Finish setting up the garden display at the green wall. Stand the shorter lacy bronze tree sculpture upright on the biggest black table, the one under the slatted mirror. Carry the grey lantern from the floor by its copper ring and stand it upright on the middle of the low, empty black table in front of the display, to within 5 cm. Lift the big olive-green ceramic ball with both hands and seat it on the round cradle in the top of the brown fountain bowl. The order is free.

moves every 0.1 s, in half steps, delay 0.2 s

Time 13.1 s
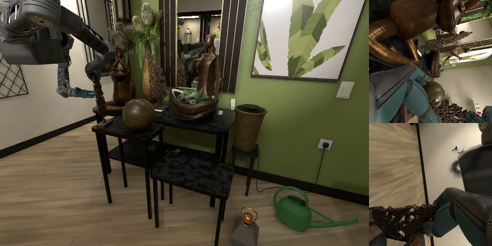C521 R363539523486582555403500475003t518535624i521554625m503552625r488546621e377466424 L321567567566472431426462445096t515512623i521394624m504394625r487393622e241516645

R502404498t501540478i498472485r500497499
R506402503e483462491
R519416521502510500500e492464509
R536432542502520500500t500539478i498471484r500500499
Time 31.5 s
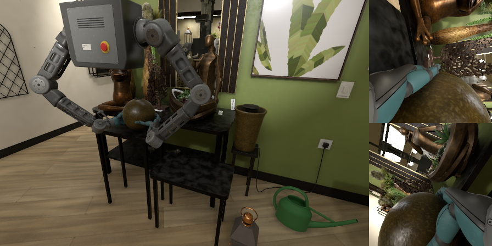C521 R438596510422478559560500580096t515463605i521631606m504632607r487631604e519545461 L416597527594472521509462408027t568412586i532370610m506371621r480378615e309544489

R481498507i499493504m500495503r500499501 L522496489t494496499i499512507m499516507
R478498509m499494504 L524496488t493496499i499510505m499515506r501513506
R476496510i499494504m499495503r500498501 L523496485t502502502i500504502m499499499r499500500
R478496511i498493505r500498501 Lt502503503
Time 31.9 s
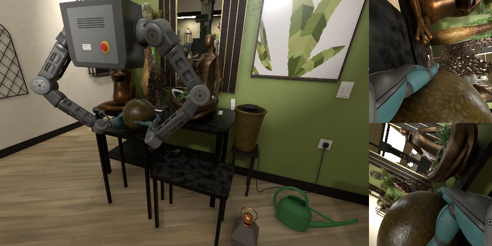C521 R438596510423479560562500579096t516463606i523633604m505634605r488632604e519545460 L418598527594473523512463408019t567410584i531379615m506374623r481380617e311545488

Lt502503504i499502501
Lt500503504i499504502
R478494511 L518494491t499503504i498505503m498502501r500503502
R478482511 L518484491t497502505i498506503m498503502r500504503
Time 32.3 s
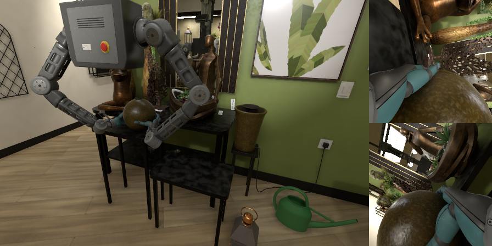C521 R438596510423479560562499579096t516463606i523634604m505635604r488632603e519545460 L418597526594473522510462408024t572412584i532377613m506370621r480377615e311545488

R478470511e510494512 L518470491i498507504r500505503
R478456511e514490512 L518458491t498504506i499508504m499504503r500507503
R478450511 L518452491i500509505m500506503r502508504
R476446508 L518448489t497503505i500510505m501507504r502509504
